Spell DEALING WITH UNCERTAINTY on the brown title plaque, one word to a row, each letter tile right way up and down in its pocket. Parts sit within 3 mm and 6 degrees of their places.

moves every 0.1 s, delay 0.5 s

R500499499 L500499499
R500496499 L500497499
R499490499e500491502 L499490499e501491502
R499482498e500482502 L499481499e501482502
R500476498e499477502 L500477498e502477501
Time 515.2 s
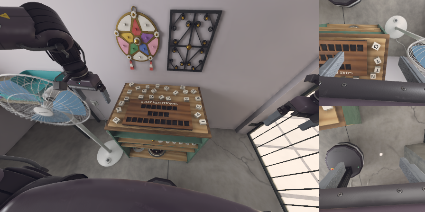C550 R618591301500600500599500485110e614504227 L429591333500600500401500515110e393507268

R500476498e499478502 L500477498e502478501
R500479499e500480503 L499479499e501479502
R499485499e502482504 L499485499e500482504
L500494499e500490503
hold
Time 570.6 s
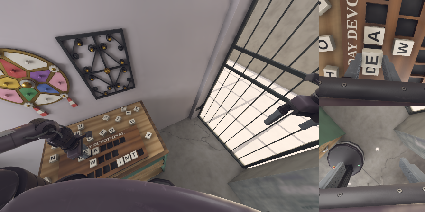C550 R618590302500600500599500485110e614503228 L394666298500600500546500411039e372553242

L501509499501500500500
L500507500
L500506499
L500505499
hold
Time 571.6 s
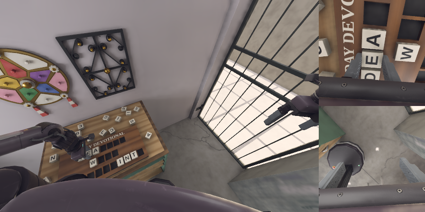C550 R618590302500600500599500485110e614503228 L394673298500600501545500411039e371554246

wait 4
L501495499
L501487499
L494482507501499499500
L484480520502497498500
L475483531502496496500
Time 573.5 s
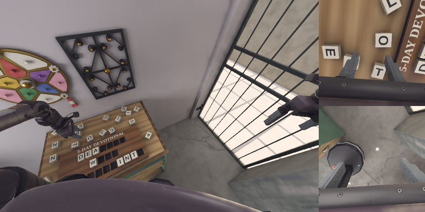C550 R618590301500600500599500485110e614503227 L371663328511599508554501416052e373555257

hold
hold
hold
hold
hold
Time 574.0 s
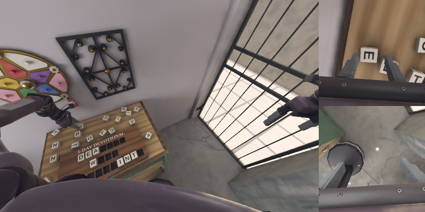C550 R618591301500600500599500485110e614504227 L357669345517598512559499419052e382561280

hold
L502499499
L502498499501500500500
hold
hold
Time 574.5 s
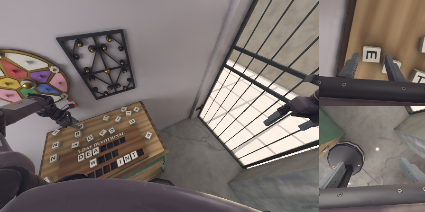C550 R618591301500600500599500485110e614504227 L357669346517598512559500419052e383562282

hold
L503508500
L504517500
L503516500
L502510500500500500477
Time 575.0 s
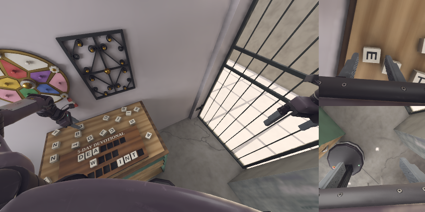C550 R618591301500600500599500485110e614504227 L357669346517598513559500419052e382562281

L502504500
L501500499
hold
hold
hold
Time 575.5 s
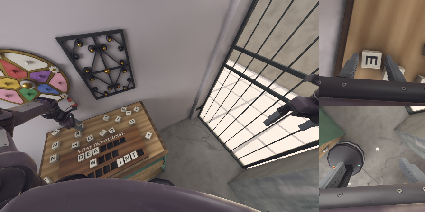C550 R618591301500600500599500485110e614504227 L358675347517598513559500419052e384565283

L501497499
L501487499
L502477496499497500500
L509474484496483500500
L518476472493468500500
L524480462491459501500
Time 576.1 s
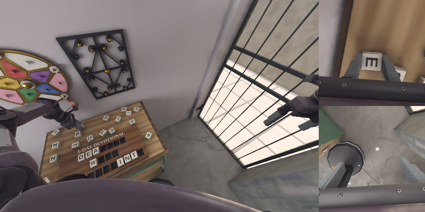C550 R618591301500600500599500485110e614504227 L358676347517598512559500419039e385566284

L527485457491454501500
L529490456492453501500
L529494455493453502500
L529496456494453503500
L529497455495453503500e497497471
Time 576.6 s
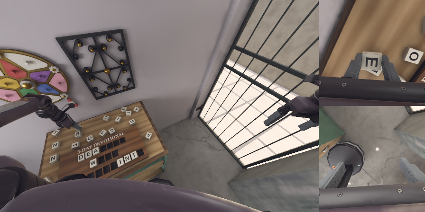C550 R618591301500600500599500485110e614504227 L363665339512599510583495444039e378559272

L529498454497452504500e498498472
L529499454498452505500e499498476
L529500455499452505500e501498480
L528502455499452505500e500500485
L528504456500453506500e501500491
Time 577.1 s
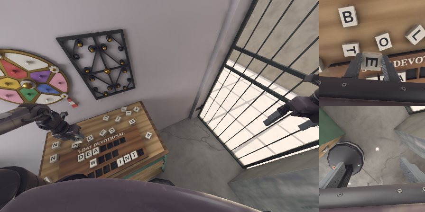C550 R618591301500600500599500485110e614504227 L378661315501600503595498530039e372554250

L528505456501453507500e500500496
L527507457502454507500e500501501
L524508460503458507500e499501507
L518509469503467506500e499500513
L512508479502477504500e499498518
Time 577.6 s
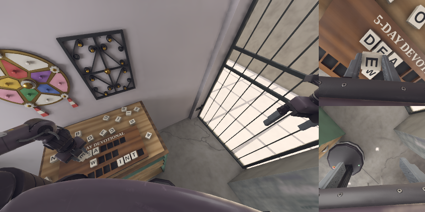C550 R618591302500600500599500485110e614504228 L394661290491600497534506594039e372553237

L506504490501488502500
L502501496
hold
hold
L500500499
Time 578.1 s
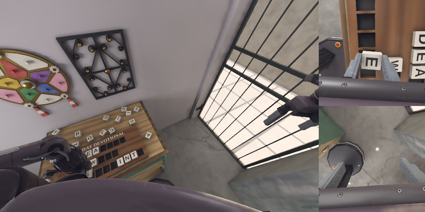C550 R618591302500600500599500485110e614504228 L406666271482598492461501592039e372553238

hold
L500501500500500499500
L499502500501500497500
L499504499
L499507498501500499500
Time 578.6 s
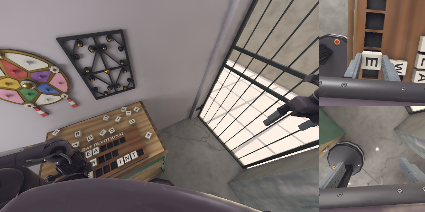C550 R618591302500600500599500485110e614504228 L408666269482598491455500589039e371552241

L500508499
L500507500
L500507500e501500511
L500507499
L500505499
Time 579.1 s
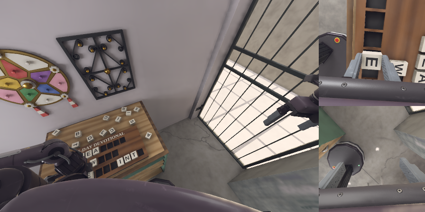C550 R618591302500600500599500485110e614504228 L407668269484598492455500589039e372552239

L500502499
hold
hold
hold
L500500499
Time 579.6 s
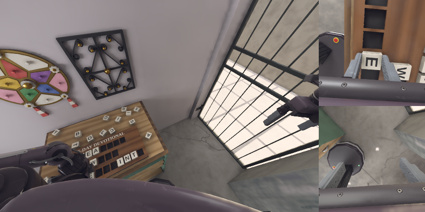C550 R618591302500600500599500485110e614504228 L407672269484598492455500589039e371552244

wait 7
L500500499500500500513
hold
hold
hold
hold
hold
L500498499
L500492499
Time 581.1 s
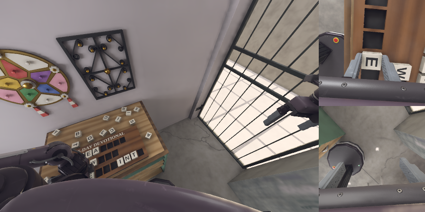C550 R618591302500600500599500485110e614504228 L407672269484598492455500589039e371552244

L496486502
L482483513501505502500
L468484524502510504500
L459489531502511505500
L454493535501512506500e500503498
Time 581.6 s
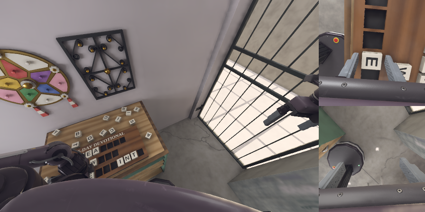C550 R618591302500600500599500485110e614504228 L407672269484598492455500589052e371552244

L453495536501512507500
L453496536501512507500
L453497535501513507500
L453499534501512507500
L453500534500512508500
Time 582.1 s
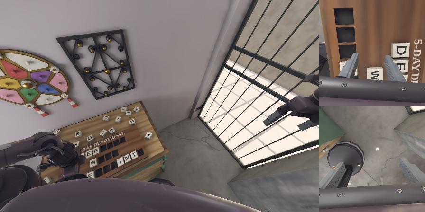C550 R618591302500600500599500485110e614504228 L392664281478597497468496595052e372549237

L453500536500512508500
L454501536500512508500
L454503535500512508500
L454504535499512508500
L454504535499511508500
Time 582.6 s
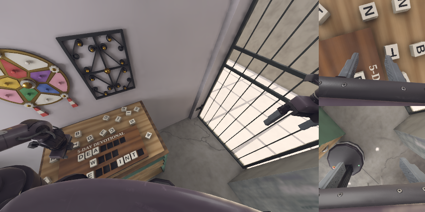C550 R618591302500600500599500485110e614504228 L366663300466594504492493599052e372550241

L456506533499511508500
L461508530499510508500
L471508523499507506500e508511528
L481506515500505504500e507507521
L491502507501503503500
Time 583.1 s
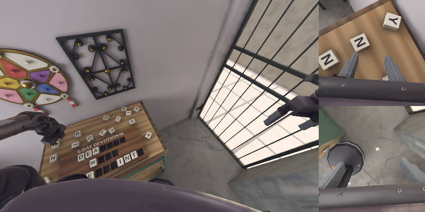C550 R618591301500600500599500485110e614504228 L340665321454588511516495599052e372554253

hold
hold
hold
hold
L500501500
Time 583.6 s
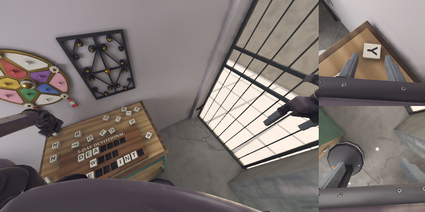C550 R618591301500600500599500485110e615504227 L323669333447583517530500595052e376560267

L495507501
L491513502499501500500
L492513502
L495509501500501500477
hold
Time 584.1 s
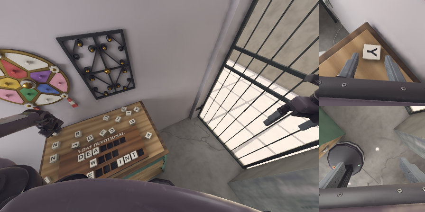C550 R618591301500600500599500485110e614504227 L323669334447583517530500595052e376561268

L500499499
hold
hold
hold
L501497499
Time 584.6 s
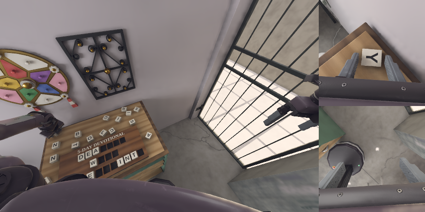C550 R618591301500600500599500485110e614504227 L319676335447583517532501595052e379565273

L501487499
L503476500500499500500
L519474505500495499500
L537476510500492498500
L550481512500490498500
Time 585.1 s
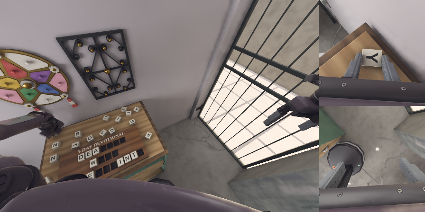C550 R618591301500600500599500485110e614504227 L319675335447583517532500595039e379565273

L557487509500489499500
L561492505499489499500
L561494501499489499500e510500523
L561495497500489499500e513502525
L561496494500490499500
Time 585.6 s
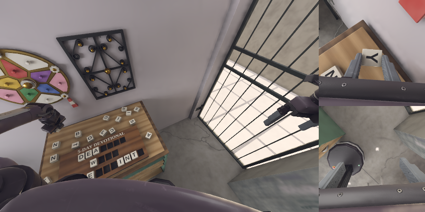C550 R618591301500600500599500485110e615504228 L330664338447584513524499597039e377560269

L562498491499490499500
L561499489499490499500
L561500486499491500500e521499531
L561501484499491500500e528488538
L560499483500491500500e533484539
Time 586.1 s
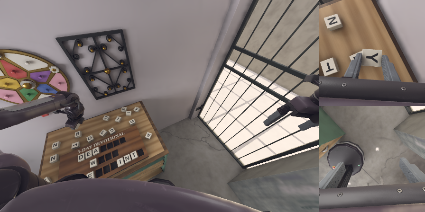C550 R618591301500600500599500485110e614504227 L362660340447585503504499600039e380560277

L558500481499492500500e536483537
L556501479499492500500e540486535
L557501478499492501500e544492532
L557502477499492501500e545497528
L556503476500492500500e544498523
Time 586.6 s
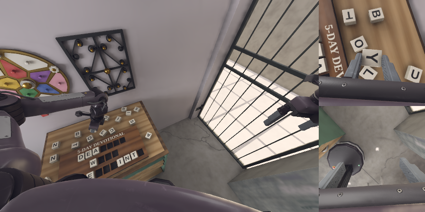C550 R618591301500600500599500485110e614504227 L396660333448585493486500599039e390560292

L556503475500493500500e549495521
L556503475500493500500e557490518
L554504474499493501500e558494514
L553504474499494501500e555500508
L551505474500494500500e547505504
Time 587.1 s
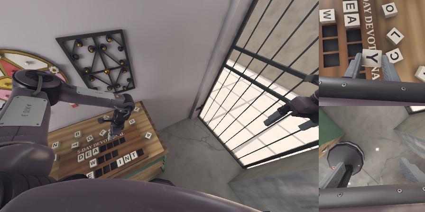C550 R618591301500600500599500485110e614503227 L427661322448584485472500596039e411554310

L546507475500494500500e544506501
L535506480500496500500e535506499
L524504486500497500500e523507499
L512503493
hold
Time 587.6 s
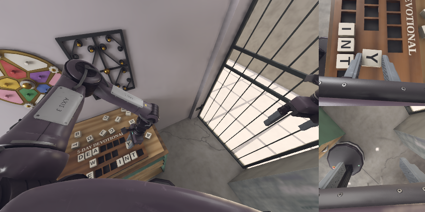C550 R618591301500600500599500485110e613504227 L457663309449583478461500592039e440551318

hold
hold
L499499499
hold
L498499499
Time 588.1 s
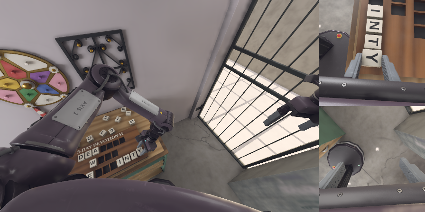C550 R617591301500600500599500485110e613504227 L472666301450583475455500589039e455554318

hold
hold
L498500499
hold
hold
L499506499499500501500
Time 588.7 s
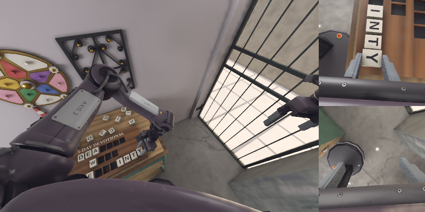C550 R618591301500600500599500485110e613504227 L472666301450583475455500589039e455554318

L499511499499500502500
L499510499
L499508499
L499507500
L499506500
L499504499
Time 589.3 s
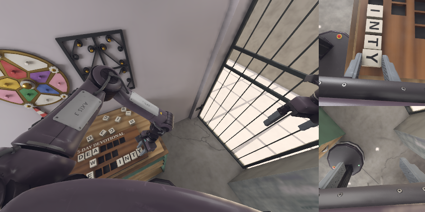C550 R618591301500600500599500485110e614504227 L471668301449582474455500589039e456555318

hold
hold
L499500499500500500500
hold
hold
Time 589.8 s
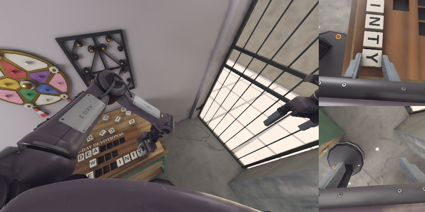C550 R618591301500600500599500485110e613504227 L471671301448582474455500589039e458559317

hold
L499499499500500499513
hold
hold
hold
hold
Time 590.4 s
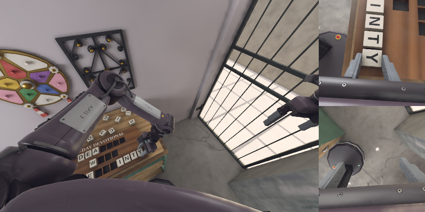C550 R618591301500600500599500485110e613504227 L471672301448581474455500589039e459559317

L498494499
L498488500500501499500
L503484510499508491500
L508482523498518481500
L511488533498526476500
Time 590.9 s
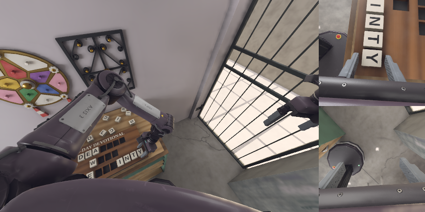C550 R618591301500600500599500485110e613504227 L471671301449582474455500589052e458559317

L514496540499530473500e459488499
L515503542502531474500e453506497
Re500500504 L514509539505530476500e452518495
Re501498505 L510511530505525482500e462521494
Re501498504 L505511520505518488500e477515495
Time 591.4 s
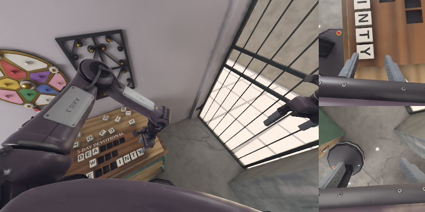C550 R617591301500600500599500485110e613504227 L474664308461590481474509596052e451551318

L502509509503510493500e489508497
L501503502
hold
hold
hold
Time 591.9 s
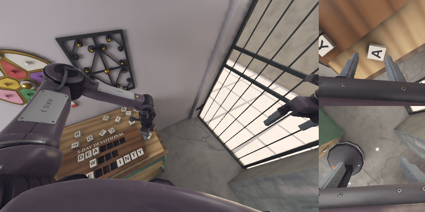C550 R618591301500600500599500485110e614504227 L481668328495600498529503596052e428553316

hold
hold
L499500499
hold
L499500499
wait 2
L499508499501500499500e498510499
L499516499e497520498
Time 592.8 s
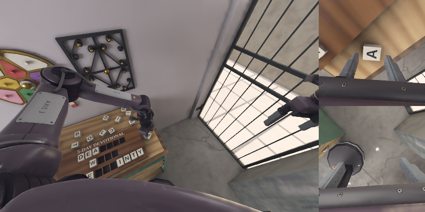C550 R618591301500600500599500485110e614504227 L482669330500600500534500594052e425554315

L498516499
L499511499500500500477
L500506499
hold
hold
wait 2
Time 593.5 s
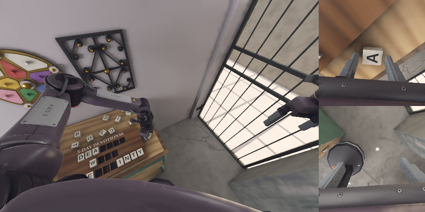C550 R618591301500600500599500485110e614504227 L482675330500600500534500594052e424560315

L498497500
L499487500
L498477497500503500500
L489474488500518500500
L478475479500534500500
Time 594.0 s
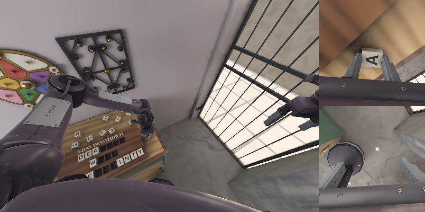C550 R618591301500600500599500485110e614504227 L482677329500600500534500594039e424561315

L470480471500543500500e468486487
L466487466500547500500e460499481
L464492464500549500500e460502477
L463495464500549501500e461503474
L464498464500549501500e460509468
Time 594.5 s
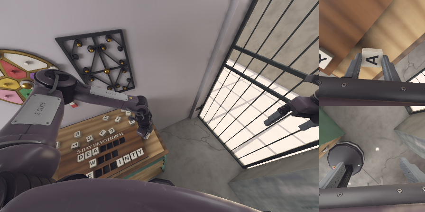C550 R618591301500600500599500485110e613504226 L478667326500600500552500585039e420556314

L464500463499549500500e459512460
L464502464500549500500e461510455
L464505464500549500500
L467507466500547501500
L470508470500543500500
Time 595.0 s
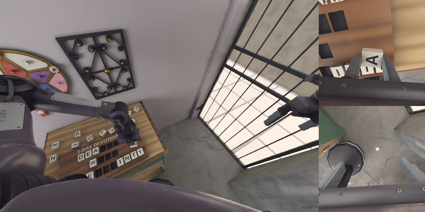C550 R618591301500600500599500485110e614504227 L460661308500600501599500512039e399553302

L476510476500534500500
L484510483500524500500
L492506491500514500500
L497502497
hold
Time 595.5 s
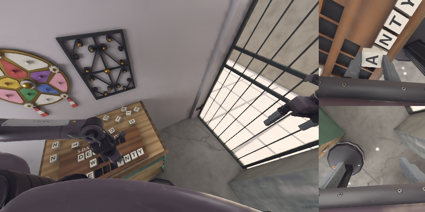C550 R618591301500600500599500485110e614504227 L442664289500600500570500429039e379557277

hold
L500499499
hold
L500499499
L501499499
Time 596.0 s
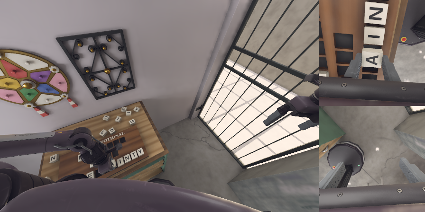C550 R618591302500600500599500485110e614504228 L435667283500600500545500411039e374557264

hold
hold
hold
L499505499500501501500
L499511499
L499511500
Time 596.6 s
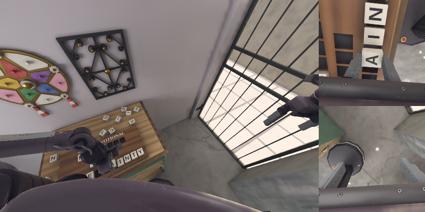C550 R618591301500600500599500485110e614504228 L436667283500600500545500411039e374557264

L499508500e502505502
L500507499
L500507498
hold
hold
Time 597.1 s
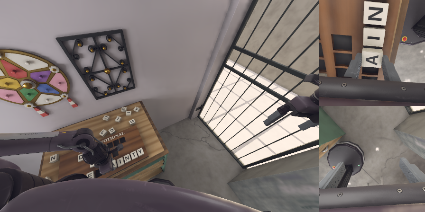C550 R618591301500600500599500485110e614504228 L436670283499600500545500411039e375558267

hold
hold
L499500499500500500513
hold
hold
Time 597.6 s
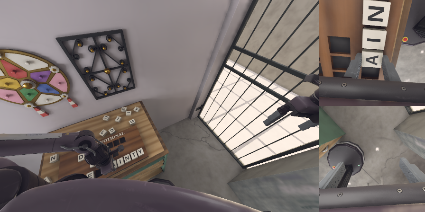C550 R618591301500600500599500485110e614504228 L436673283499600500545500410039e376560268

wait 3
L500496499
L500488499
L502483510501498499500
L505483529502494499500
L508486545502490499500e508503521
L509489554503489499500
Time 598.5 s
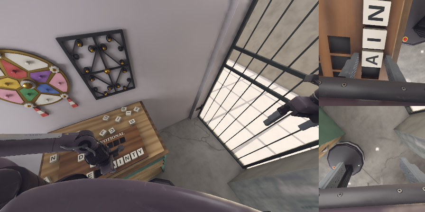C550 R618591301500600500599500485110e614504228 L435673283499600500545500410052e376560268

L510493556503489499500
L510495557503488498500
L510496556503488498500
L509497556503489498500
L509498557503489498500e520501529
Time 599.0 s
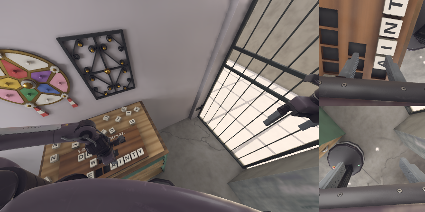C550 R618591302500600500599500485110e614504228 L437666295501600502552502415052e376559271

L510500557503488498500e522501529
L510501557504488497500e525502528
L510501556504489497500e526504526
L509502556503489497500
L509504556503489497500
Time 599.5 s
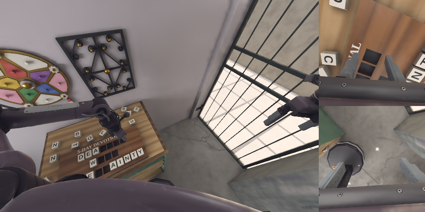C550 R618591301500600500599500485110e614504227 L443663326503600507570503428052e385561286

L509505555503489498500
L509506553503489498500
L507508544503491497500
L504508531502493498500e533507514
L501505518502496499500
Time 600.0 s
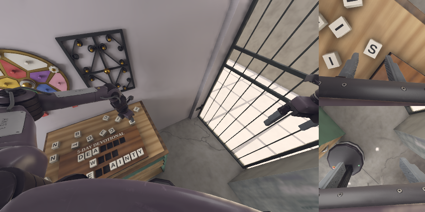C550 R618591301500600500599500485110e614504227 L448664359506599514584502446052e398562300

L500501507
hold
hold
hold
hold
